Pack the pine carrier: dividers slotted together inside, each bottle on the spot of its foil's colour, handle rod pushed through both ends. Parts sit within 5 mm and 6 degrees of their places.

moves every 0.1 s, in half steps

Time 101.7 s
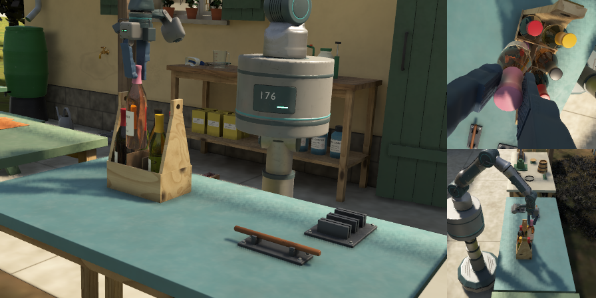C514 R445547637500600499558501581024e501419682

R519502523
hold
hold
hold
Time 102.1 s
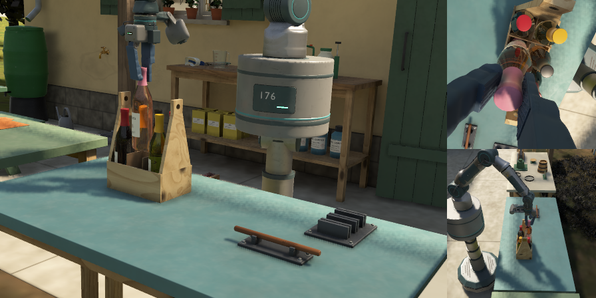C514 R447549640500600500558500581024e501418683

R502492502498500502500
R502500500
R502514498
R502524498
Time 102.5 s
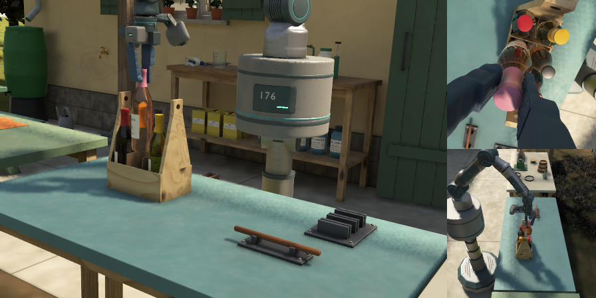C514 R447551640500600499558501581024e501419682

R502528498
R502534500
R504550502
R504564504
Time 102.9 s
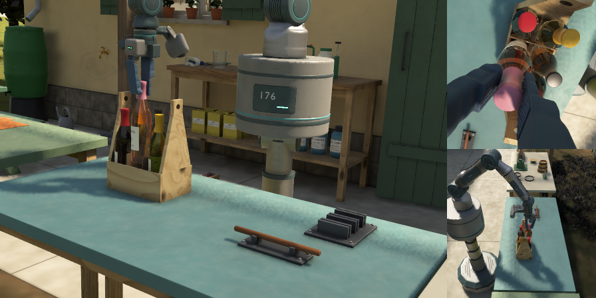C514 R447560639500600499558501581024e497424679

R504570504
R504564502
R504554502
R504540502
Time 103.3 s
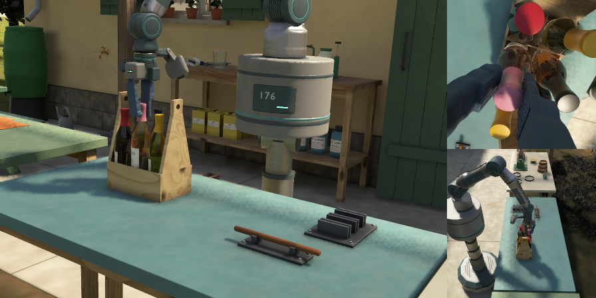C514 R447576640500600500558501581024e492434675

R504524502
R502508502
R502498502
hold
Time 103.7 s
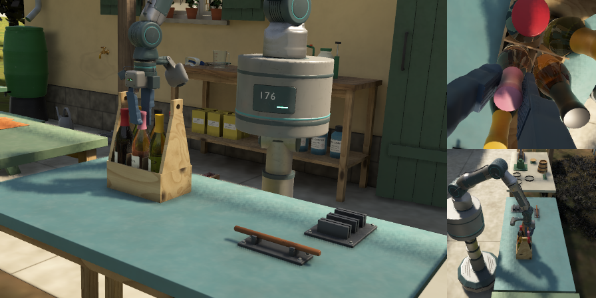C514 R447581640500600499558500581024e490437674

hold
R502498502500500500512
hold
hold
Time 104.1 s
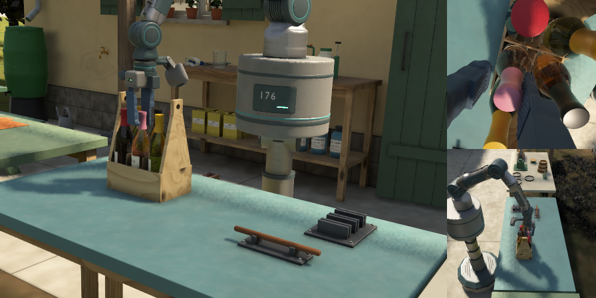C514 R447581640500600499558500581036e490437674

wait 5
R502498500
hold
hold
hold
R504478504
R506458504
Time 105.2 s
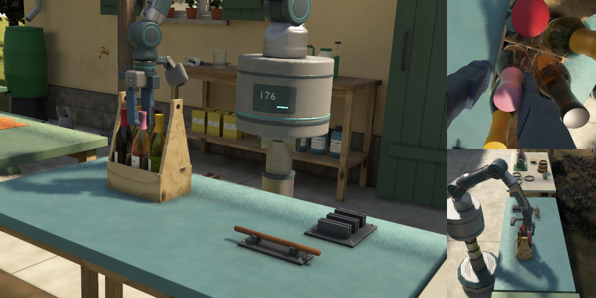C514 R447579640500600500558500581036e490436674

R508448500498500498500
R510450492496500496500
R519452473496500494500
R532456451494500492500
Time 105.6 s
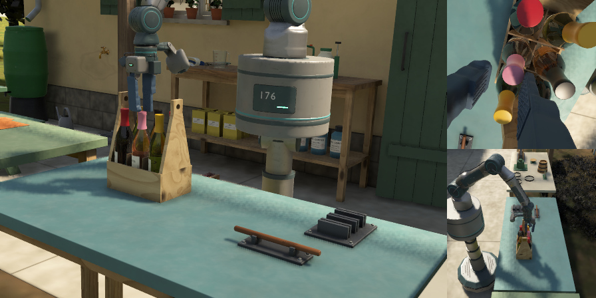C514 R449569637503600497558501581036e494430676

R545468428494500490500
R556486414492500490500
R562504409492500490500
R562514409491500488500
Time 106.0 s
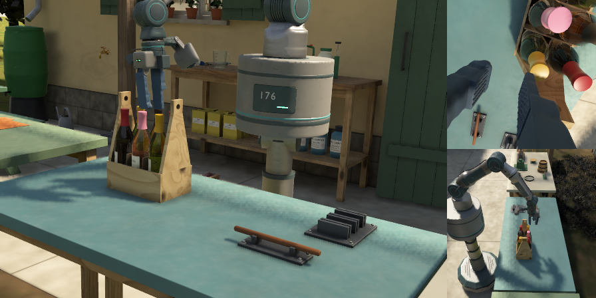C514 R460566620510599493558500581036e499431669

R564524413491500488500
R566532419490500490500
R567542423490500490500
R567548427489500487500
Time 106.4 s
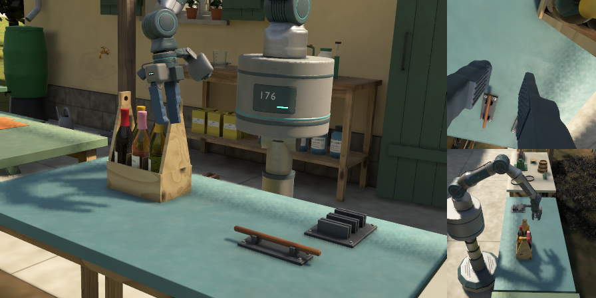C514 R474573601518598487558500581036e503439659

R567554433489498487500
R567558437490500490500
R569562441490500490500
R569564441491500488500
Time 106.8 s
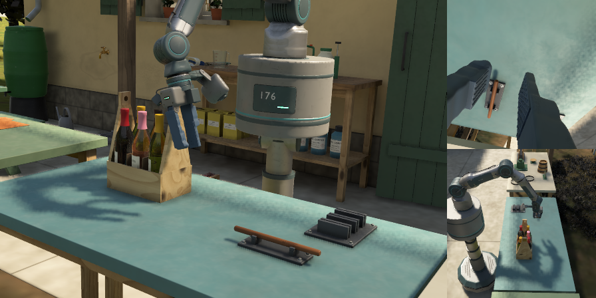C514 R488586587527595481558500582036e506452650

R569564443491500488500
R569564441488500489500
R567562439488500489500
R565558437490500490500
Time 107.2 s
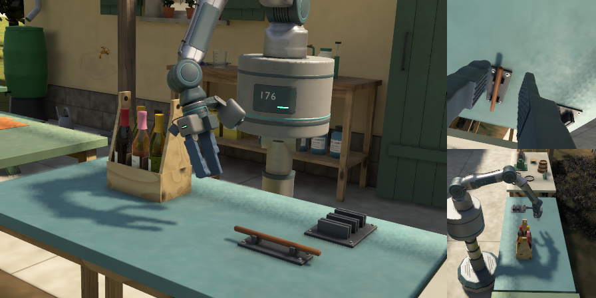C514 R503600573535591476557500582036e510467642

R563556433490500490500
R561552433490502490500
R548540446
R532526461
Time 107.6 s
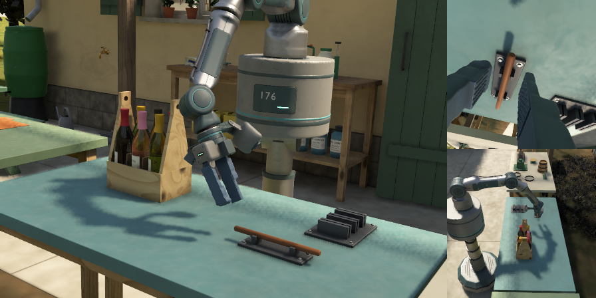C514 R515611559541587472558500582036e516484636

R515512481498500500500
hold
R500496502
hold
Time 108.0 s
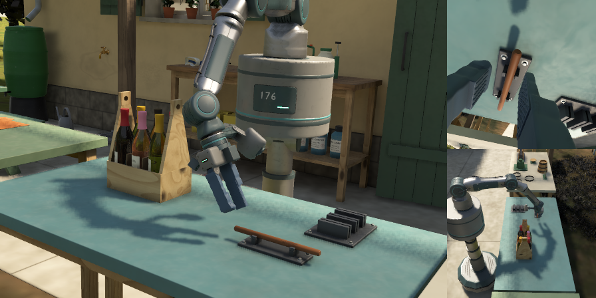C514 R517613556541587471558500582036e517487635

hold
hold
R500498504
hold
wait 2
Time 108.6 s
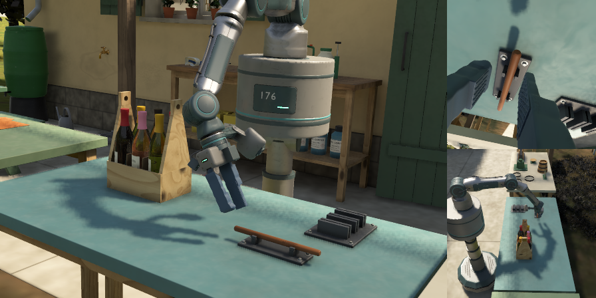C514 R517613556541587471558500582036e517487635

R506518496
R514540491
R521558487
R519558483
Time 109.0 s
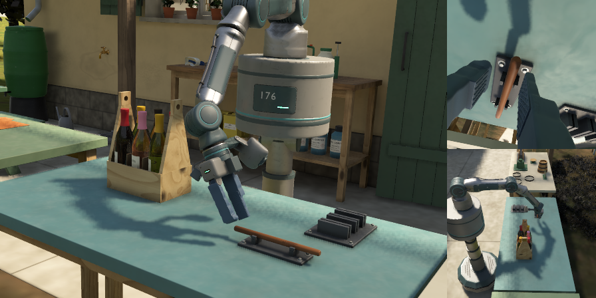C514 R519621554541587471557500582036e519496635

R513544487
R506524490
R502508496
hold
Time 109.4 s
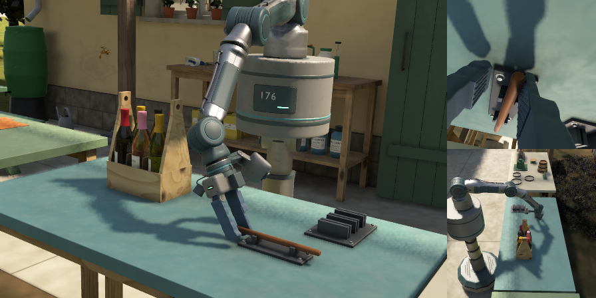C514 R521628552541587471558500582036e521507635

hold
R502496502500500500464
hold
hold
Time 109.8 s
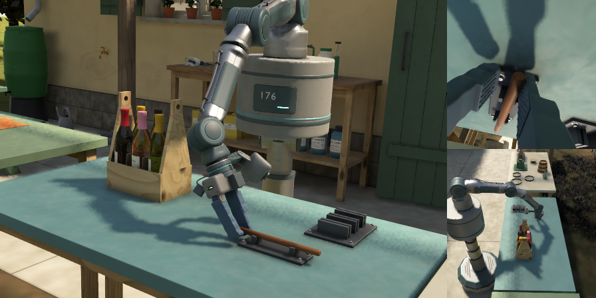C514 R521628551541587471558500582027e521507635

hold
hold
R500496502
hold
hold
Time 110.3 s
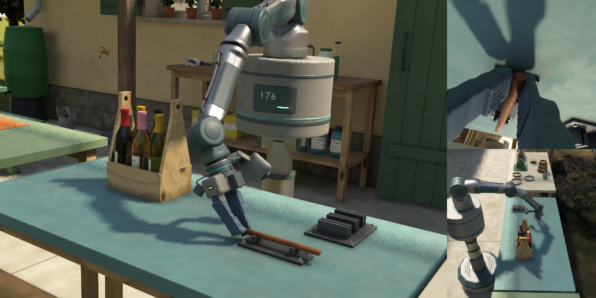C514 R520628551541587471558500582012e521507635

R502476504
R502456502
R496450496500508500500
R490460490500516500500
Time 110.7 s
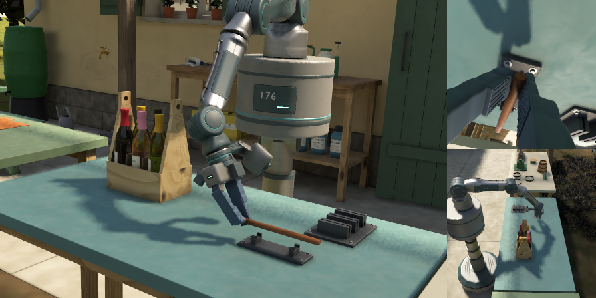C514 R520620550539587469561500579012e520499634

R481462475500526500500
R472460465500534500500
R466458458500536500500
R464460458500536500500
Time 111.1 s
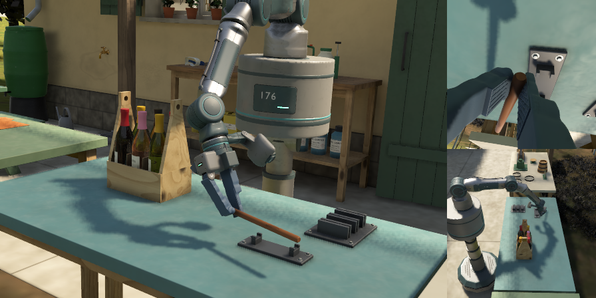C514 R513612542531587461579500562012e520493634

R462460458498538500500
R462460460498538500500
R462460462500538502500
R462460462500538502500
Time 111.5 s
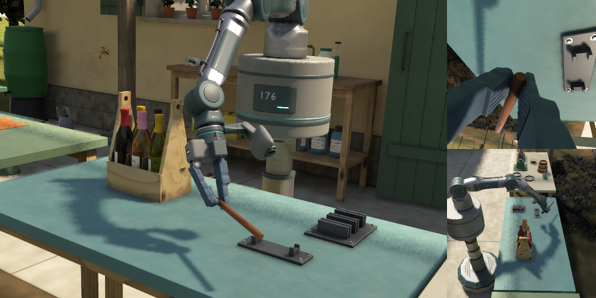C514 R504604533518587454593500537012e521490634

R464456462498538502500
R463456466498538500500
R461452468500538500500
R461452472500538500500
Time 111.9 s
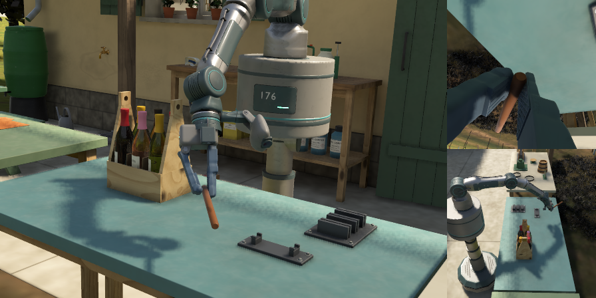C514 R496595525505587450600500509012e522488633

R463450476500538502500
R465448482498538502500
R469444487498538500500
R470440493500538500500
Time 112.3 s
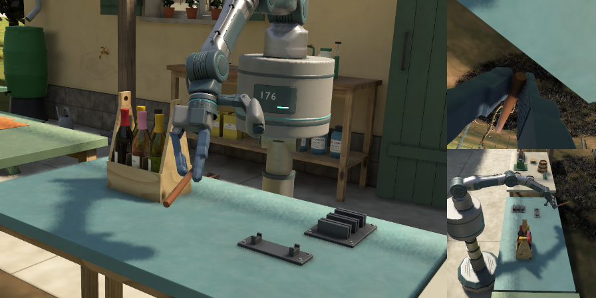C514 R488584521491586451598500480012e523484633

R472438503500538500500
R475436511500538500500
R483440523500538500500
R491442532500538502500
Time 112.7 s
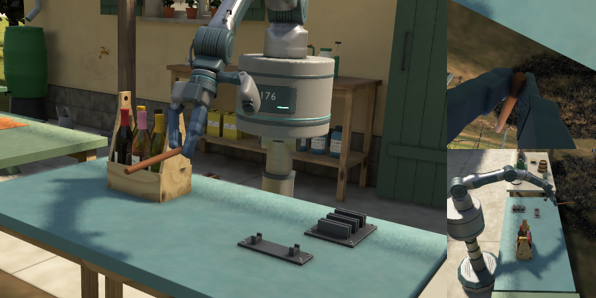C514 R483571524477586455589499454012e526473633

R498446542500536502500
R502452548502536500500
R508458552502538500500
R512464557502538500500
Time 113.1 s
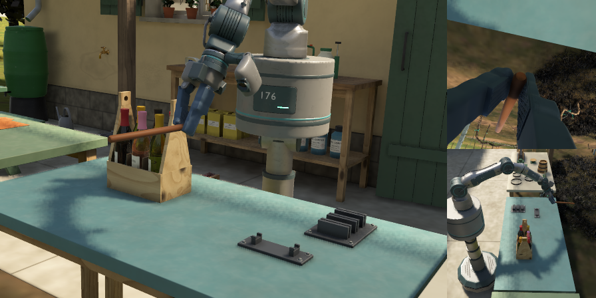C514 R484562534466586463573500432012e530458636

R515470561500538500500
R517474563500540500500
R521478565500540500500
R523482565502538500500
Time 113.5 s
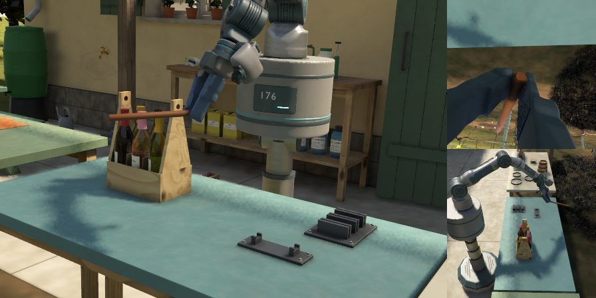C514 R488557547457586474550499414012e535447639

R525488565502538500500
R525490565502540500500
R525494565500540500500
R527496565500538500500
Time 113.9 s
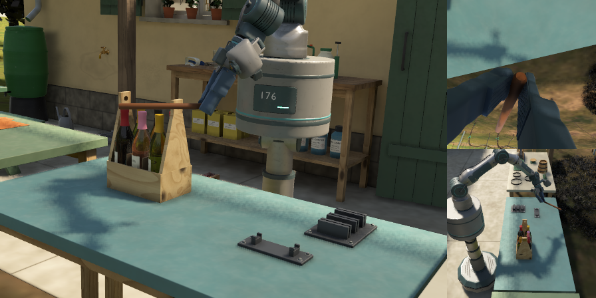C514 R494556560451586487523499403012e540440641

R529500565502538500500
R531504565502538500500
R531506563500540500500
R531508563500540498500
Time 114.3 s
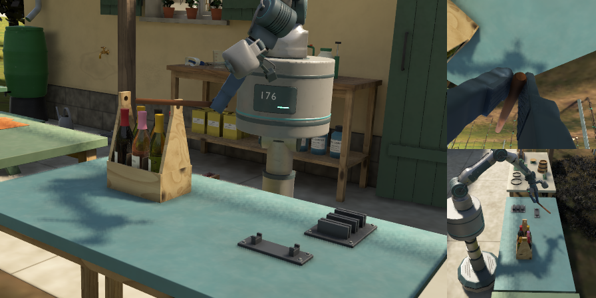C514 R500557574450587502494499400012e544437642

R531512561502538498500
R531516561502538500500
R531518559502538500500
R532522557500538500500
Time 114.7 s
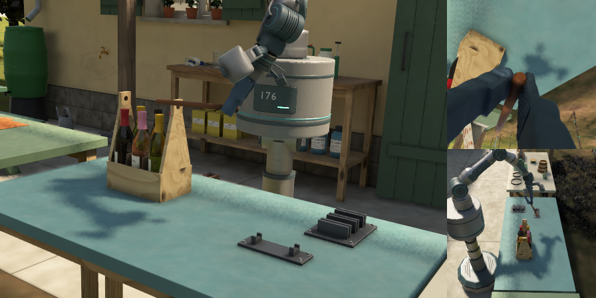C514 R507561586453587516466499406012e547436642

R532526555500538500500
R532528551502536500500
R524524539502528498500
R517518527500520498500
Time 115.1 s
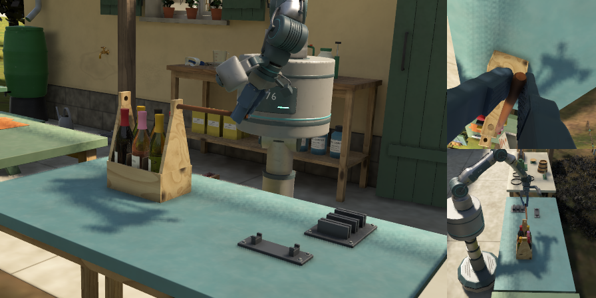C514 R513567595459587528444500417012e548439641

R507508516
R502500508500504500500
hold
hold
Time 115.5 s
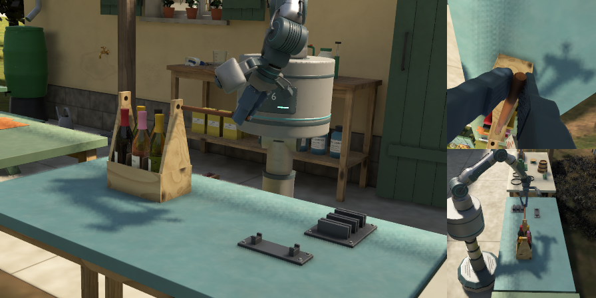C514 R514568597460587529442500419012e548439640

hold
R500498502
R498496504
R492494508
R488494509
R490496510
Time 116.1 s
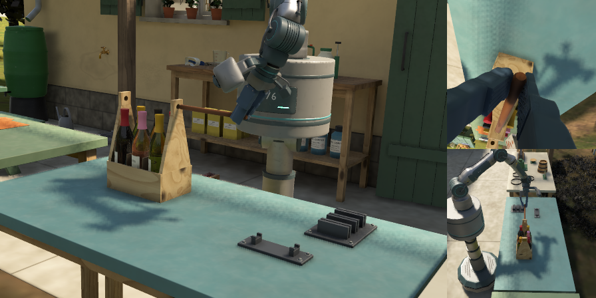C514 R513567597460587529442500419012e547439641

R494496506
R496496504
hold
R500498502
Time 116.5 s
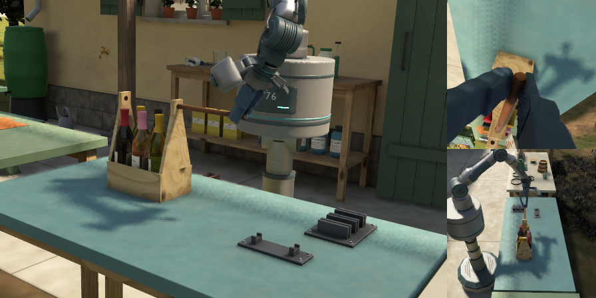C514 R512567598460587529442500419012e547438641

hold
R492498510
R473496521
R454496534
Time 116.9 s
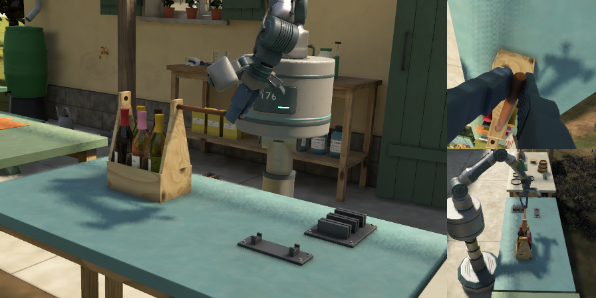C514 R509567600460587529442500419012e545438642

R442496543
R436496549
R434496549
R440494543
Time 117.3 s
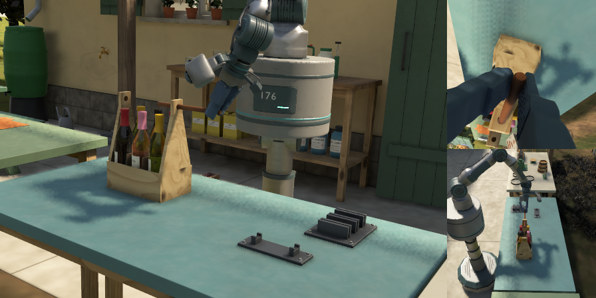C514 R494567610460587528442500419012e537434646

R450494538
R467494527
hold
R500496504502500504500
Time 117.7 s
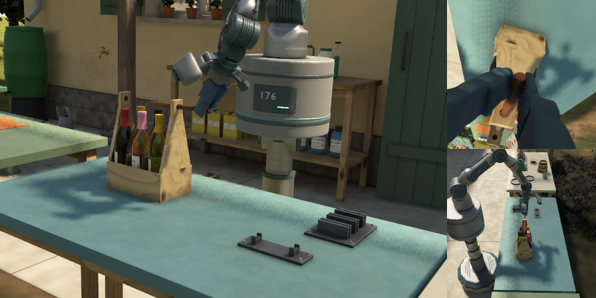C514 R488567615460587528442500419012e532432648

hold
hold
R502496502500500500514
hold
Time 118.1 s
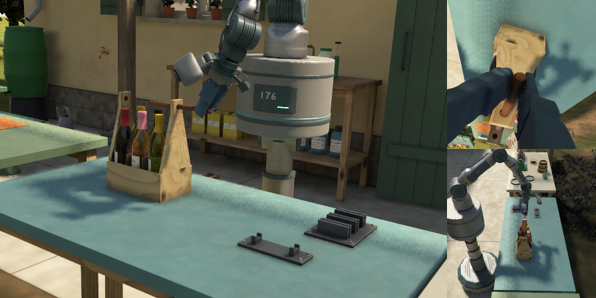C514 R488567615460587528442500419012e532432648

hold
hold
hold
hold
hold
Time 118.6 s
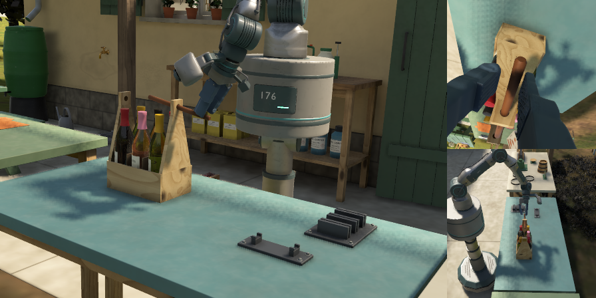C514 R488567615460587529442500419026e532432648

hold
R492484504
R482468505
R463452518
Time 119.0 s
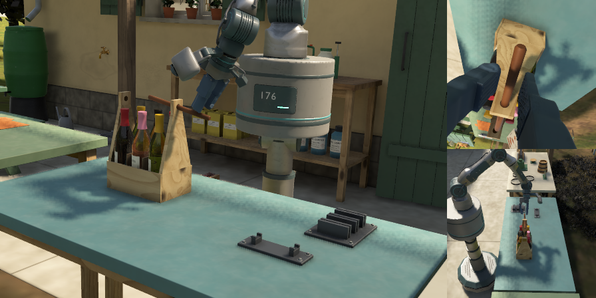C514 R486562615459587529442500419026e531430650

R448446536
R434454547
R426470553
R423486557
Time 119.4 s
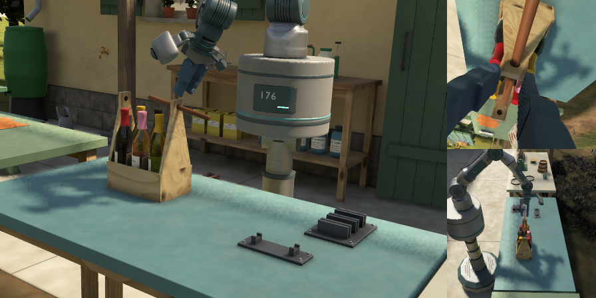C514 R471554625460587528442500419026e525423659

R426498555
R438522547
R454542536
R475546521
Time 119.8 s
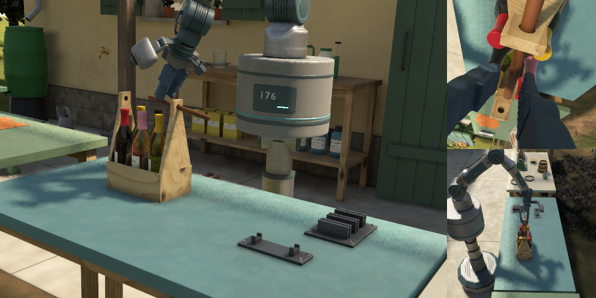C514 R458561635460587529442500419026e515426662

R490536508
R500518504
hold
R504498502
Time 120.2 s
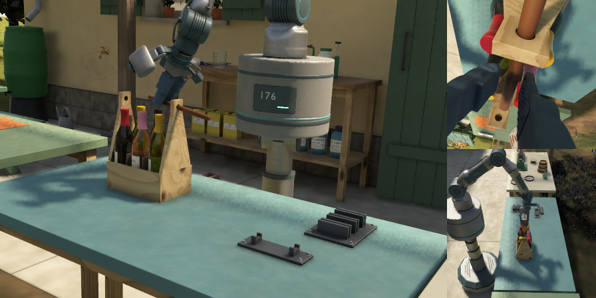C514 R457565635459587529442500419026e513429660

hold
hold
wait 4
R506500506
R508504510500500500474
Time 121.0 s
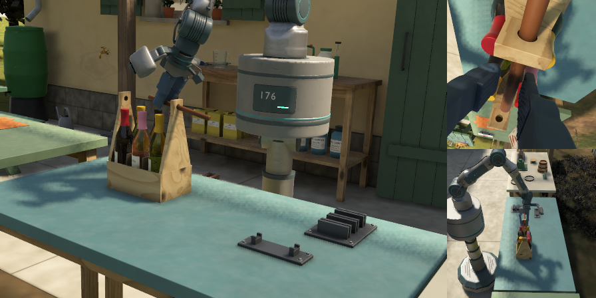C514 R458565636460587529442500419026e513429660

R506504508
hold
hold
hold
